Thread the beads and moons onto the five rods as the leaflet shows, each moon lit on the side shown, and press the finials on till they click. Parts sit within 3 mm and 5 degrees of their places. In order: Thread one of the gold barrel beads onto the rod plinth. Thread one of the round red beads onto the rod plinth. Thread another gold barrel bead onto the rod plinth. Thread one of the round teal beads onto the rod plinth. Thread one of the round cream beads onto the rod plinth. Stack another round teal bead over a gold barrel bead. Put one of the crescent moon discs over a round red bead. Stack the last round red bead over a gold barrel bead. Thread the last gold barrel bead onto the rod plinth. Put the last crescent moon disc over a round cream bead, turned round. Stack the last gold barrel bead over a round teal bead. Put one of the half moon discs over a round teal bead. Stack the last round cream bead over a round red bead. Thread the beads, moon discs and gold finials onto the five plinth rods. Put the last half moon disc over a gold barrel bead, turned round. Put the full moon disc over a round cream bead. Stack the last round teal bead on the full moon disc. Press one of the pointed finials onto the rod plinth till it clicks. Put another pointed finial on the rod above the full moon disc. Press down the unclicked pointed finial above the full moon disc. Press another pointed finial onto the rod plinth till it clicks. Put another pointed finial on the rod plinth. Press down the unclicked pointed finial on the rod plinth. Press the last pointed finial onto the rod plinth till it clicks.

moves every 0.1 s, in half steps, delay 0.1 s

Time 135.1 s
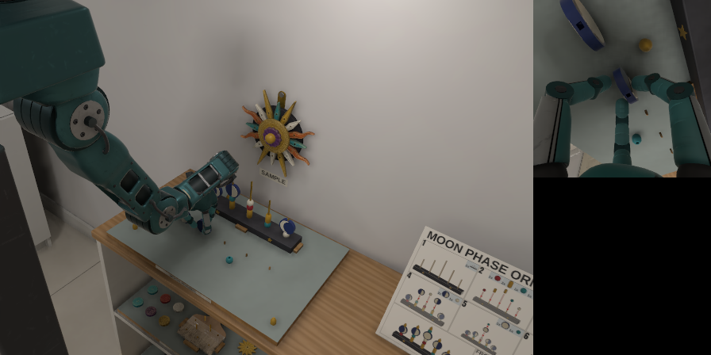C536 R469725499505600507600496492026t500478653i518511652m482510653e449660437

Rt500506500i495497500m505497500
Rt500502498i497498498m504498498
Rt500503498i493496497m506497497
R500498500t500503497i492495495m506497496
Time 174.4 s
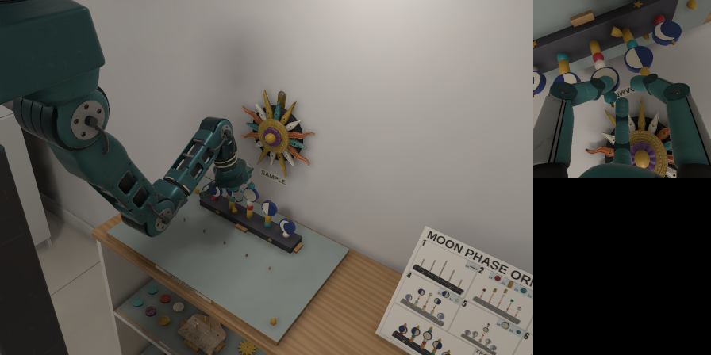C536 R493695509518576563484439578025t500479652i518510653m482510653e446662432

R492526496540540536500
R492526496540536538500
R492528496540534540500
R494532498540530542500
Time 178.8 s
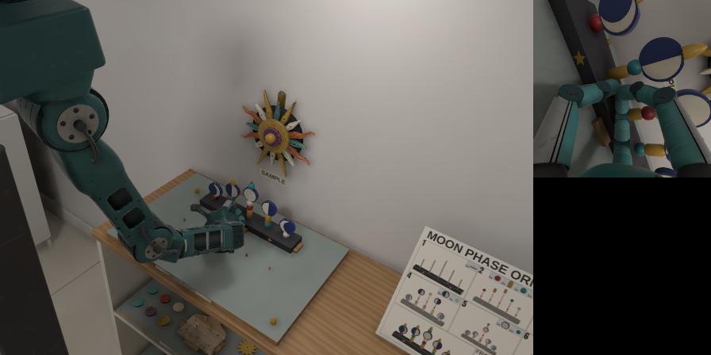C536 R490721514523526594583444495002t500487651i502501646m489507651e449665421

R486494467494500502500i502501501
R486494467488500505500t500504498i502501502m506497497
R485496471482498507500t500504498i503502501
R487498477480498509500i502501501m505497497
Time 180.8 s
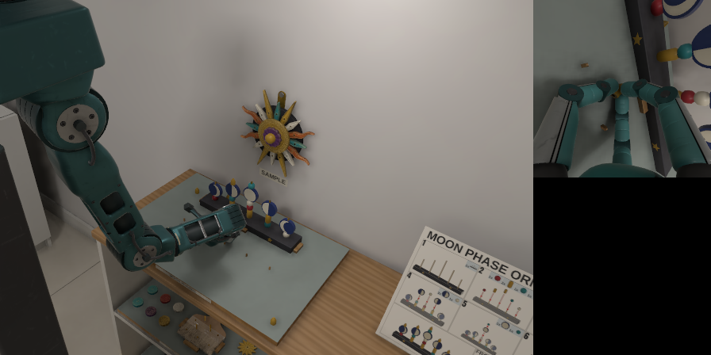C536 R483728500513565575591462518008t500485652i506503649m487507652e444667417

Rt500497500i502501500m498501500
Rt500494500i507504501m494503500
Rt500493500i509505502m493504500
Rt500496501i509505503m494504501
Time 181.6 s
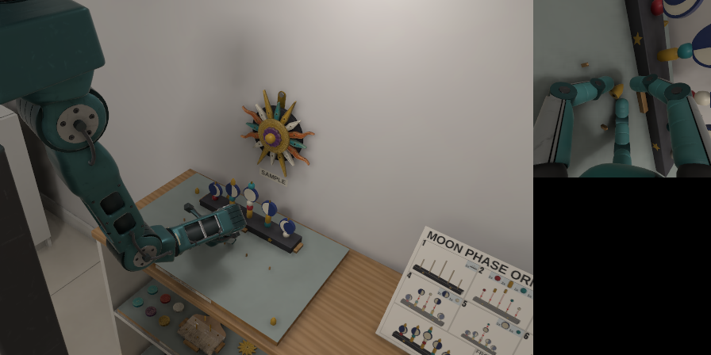C536 R483728500513565575591462518026t500479652i518510652m481511653e444667417

hold
Rt500496501
hold
Rt500496502
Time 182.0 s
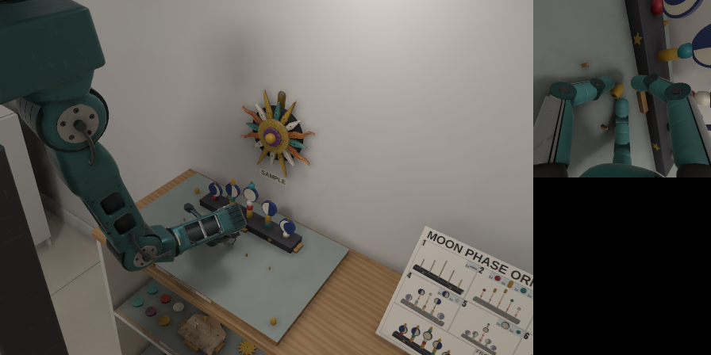C536 R483728500513565575591462518027t500479652i519511653m481511653e444667417

hold
hold
R498502500
R498500500t500493501i502501500m498501500
R498488500t500492501i503502500m497502500
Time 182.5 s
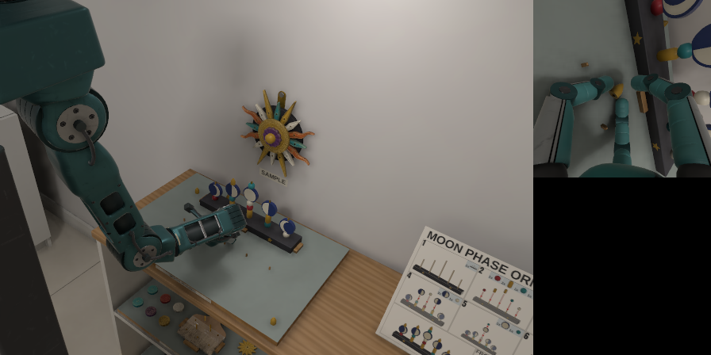C536 R483728500513565575591462518027t500479652i519511653m481511653e444667417

R500476500498498500500t500491501
R502474502492490492500t500498500
R502482504485480481500t500503499
R502490506476470471500
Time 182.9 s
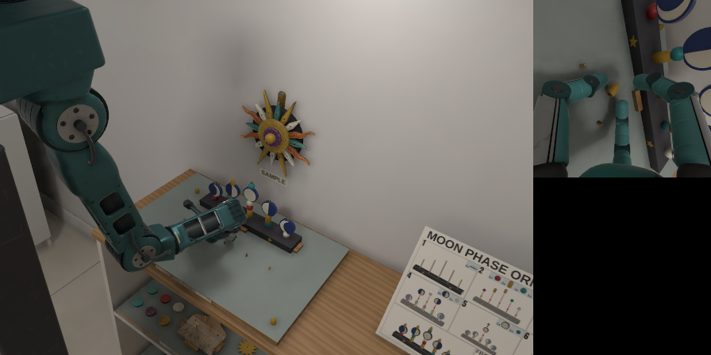C536 R482724500512567573589460522037t500470653i521512653m478513653e444667417

R502492508470460464500
R502492508468454464500
R502492506466452466500t500501500
R500494506466450468500
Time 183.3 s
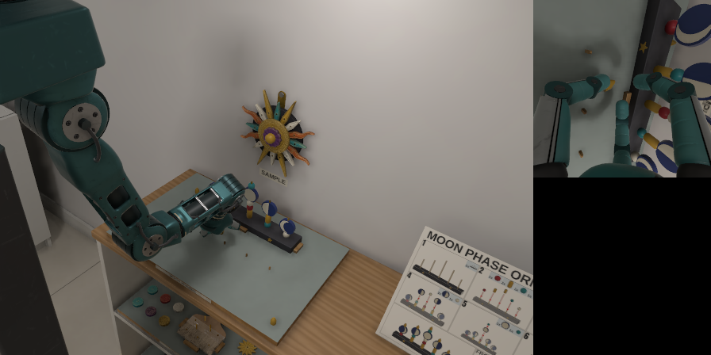C536 R483723501511578562568449553035t500474652i522513653m478513653e446665424

R500494506468448470500
R502496506467444472500
R502496506467444476500
R502496506467444478500
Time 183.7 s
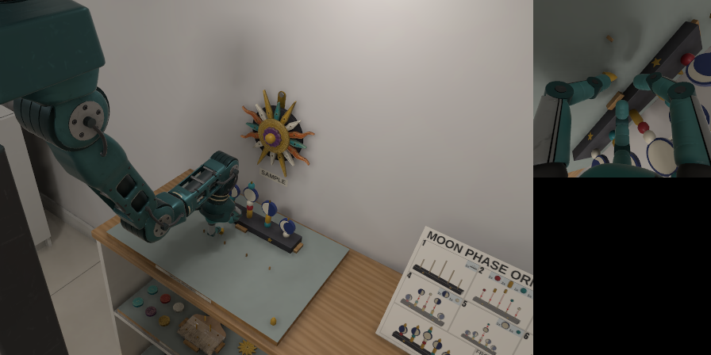C536 R483722501508589546529454584034t500475652i522513653m478513653e448661434

R502496504469442480500
R502496504471440484500
R500496504471440488500
R500496506472438491500
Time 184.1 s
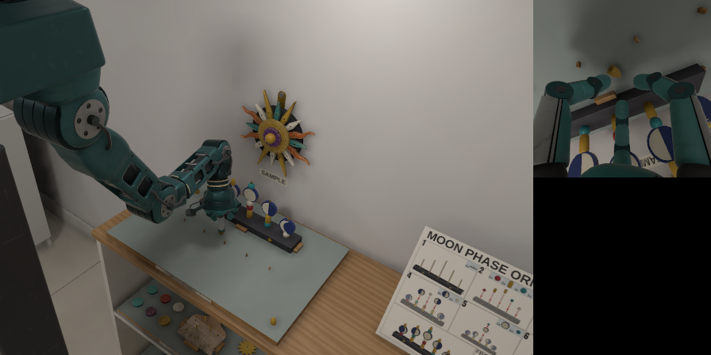C536 R483721502505597525478477595034t500475652i522513653m478513653e448655446

R502498506472438493500
R502498504474440497500
R500498504478444499500
R500500502484456501500
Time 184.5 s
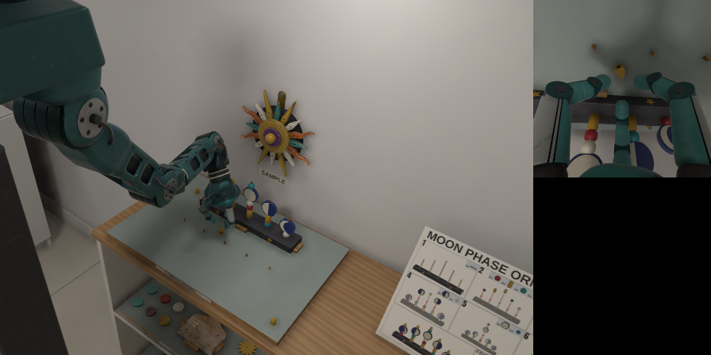C536 R483721502501600507437496578034t500475652i522513653m478513653e447651452

R500502502488470501500
R500502500494486500500
hold
hold
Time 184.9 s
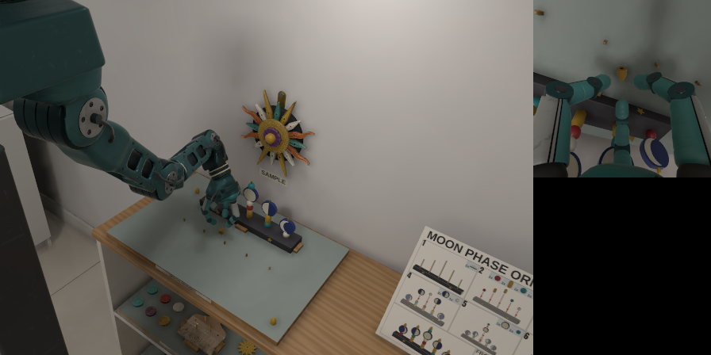C536 R483721503500600500424501565034t500475652i522513653m478513653e447650453

R500514500500500500500t500501499i498499499m502499499
R500528500t500505498i494496497m506496497
R502536502502500500500t500502500i498499500m502499500
R502536502t500501500i497498499m502499499
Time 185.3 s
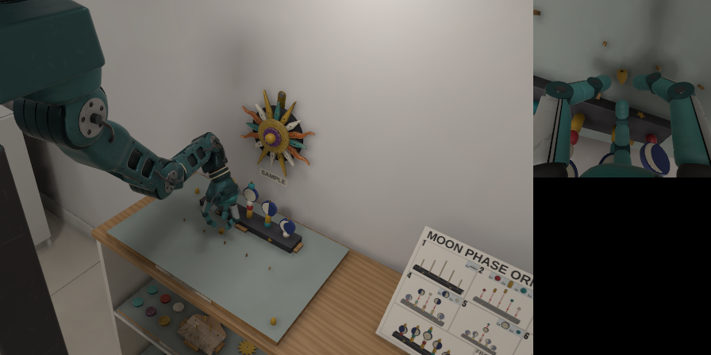C536 R483724502500600499424501565030t500476651i520511652m480512652e447650454

R500528500t500505498i492496497m507496497
R500514500t500499500i499500500m500500501
Rt500503499i496498499m504498499
R500502500t500498502i505503503m496502503
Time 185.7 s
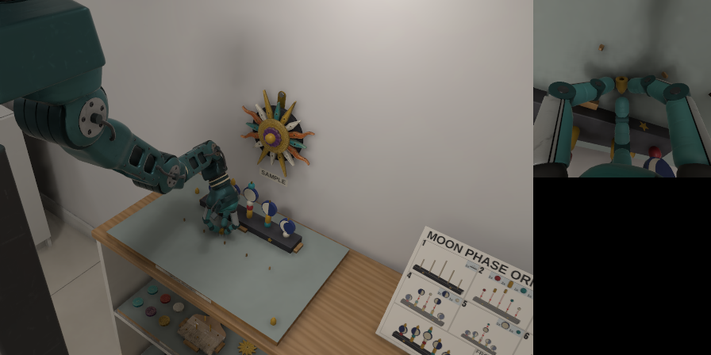C536 R483730503500600500424500565019t500480650i514508650m485509650e448648456

Rt500500501i499500500m501500500
R500500500t500498502i502501502m499501502
Rt500503501i498499501m503499501
Ri498499501
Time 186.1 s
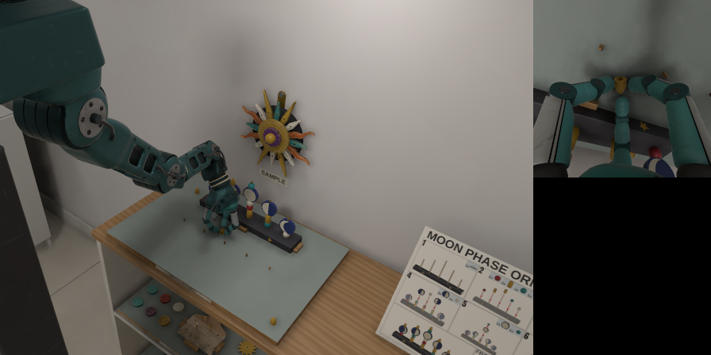C536 R483730503501600501424500565022t500480652i516509652m483510652e448648457

Rt500505500i497498500m504498500
Rt500502499i498499499m502499499
Rt500506497i492495496m509495496
Rt500510495i486492492m513492492
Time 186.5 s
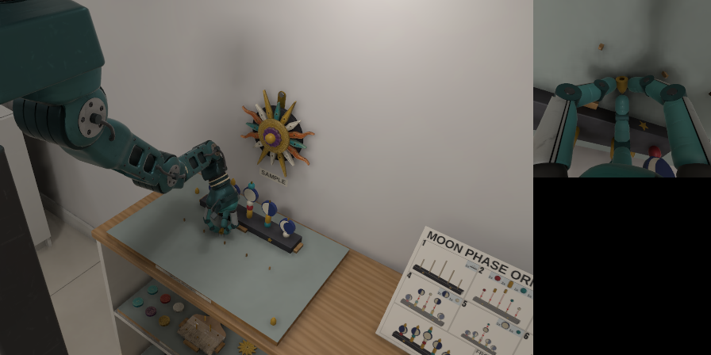C536 R483730503500600501424500565016t500483652i514508652m486508652e448648457

Rt500512494i484491491m515492491
Rm511493493
Rt500507497i490494495m506497497
Ri491494495
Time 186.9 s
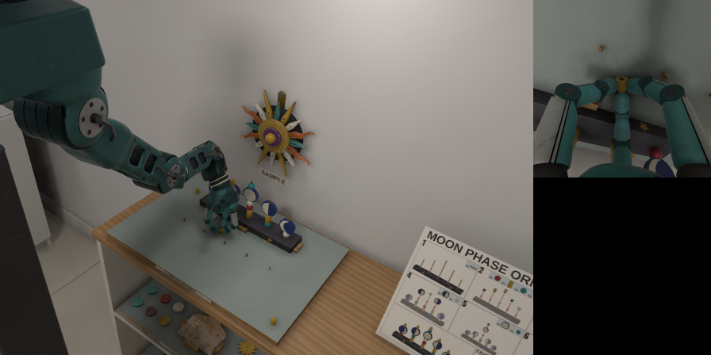C536 R483730503500600500424500565011t500484651i512507651m490506650e448648457

hold
R500498500
R502482502502500500500
R504462502506502496500
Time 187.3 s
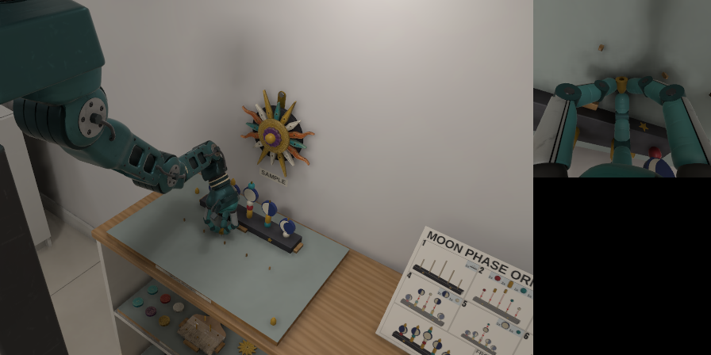C536 R483729503500600500424500565011t500484652i513507651m490506650e448649456

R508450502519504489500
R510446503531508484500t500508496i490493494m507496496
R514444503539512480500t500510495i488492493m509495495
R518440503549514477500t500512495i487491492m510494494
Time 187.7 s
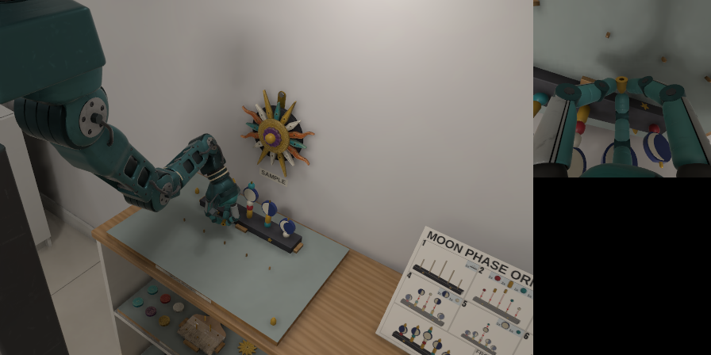C536 R485719504509598517427496568011t500484651i513507651m490506650e443658443

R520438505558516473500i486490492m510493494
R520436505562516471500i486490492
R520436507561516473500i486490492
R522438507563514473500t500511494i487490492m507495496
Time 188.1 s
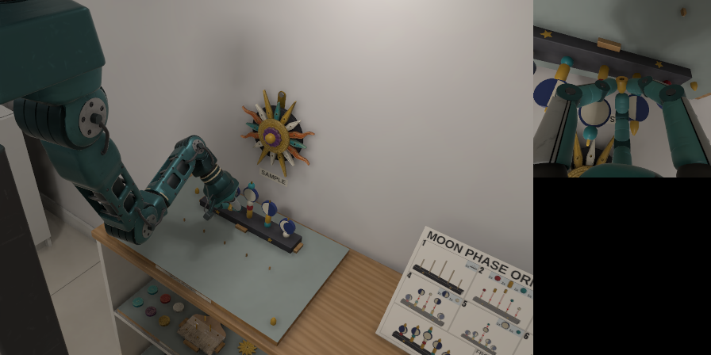C536 R490705506531580552432480571005t500486651i511506651m495503648e437666426

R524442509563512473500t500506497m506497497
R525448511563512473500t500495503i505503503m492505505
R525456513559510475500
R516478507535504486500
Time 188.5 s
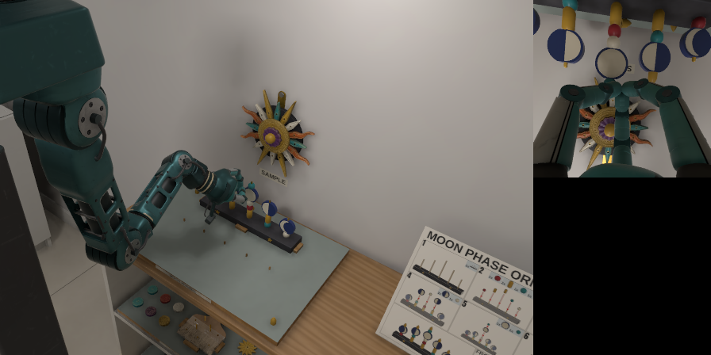C536 R496692509549542577433462563003t500489651i509505650m493504649e433669414

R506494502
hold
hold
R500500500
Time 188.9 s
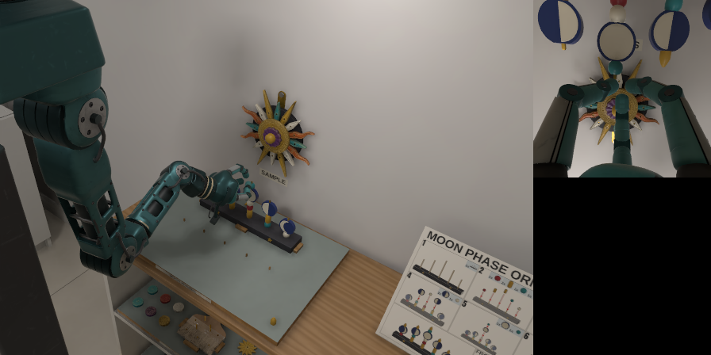C536 R497690510551532580432458560011t500486652i512507652m488507652e432669413

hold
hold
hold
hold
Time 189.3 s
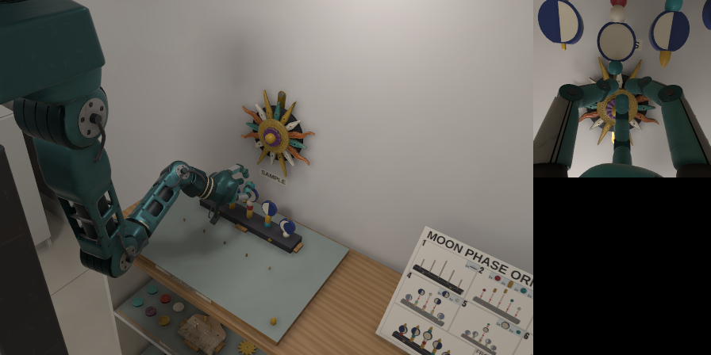C536 R497690510551532580432458560012t500486652i512507652m488507652e432669413

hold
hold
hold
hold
